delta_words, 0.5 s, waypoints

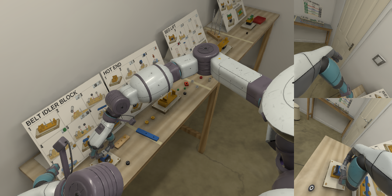R -190 945 718, 2 100 0, -76 1 -65, 5, tips 24 38 133, 27 71 135, 9 55 80. L -287 593 348, -42 61 67, 74 -19 64, 119, tips 21 14 152, 30 -130 154, 6 -130 154. Base. Camera 1017, 0 65 76, 100 0 0

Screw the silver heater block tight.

R right 2 away 1 cw 40 tipleft 1 close 5t501506498i500494498m500501498 L right 0 tipaway 0 B500500500
